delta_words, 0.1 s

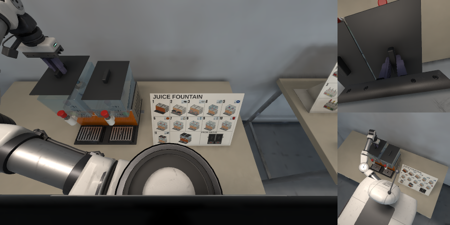R -439 369 433, 0 100 0, -100 0 0, 15. Base. Head 0 58. Camera 725, 0 85 53, 100 0 0

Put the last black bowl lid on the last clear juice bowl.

R right 1 down 6 near 4 tipnear 2 tipright 3 close 15 B500500500 E500500
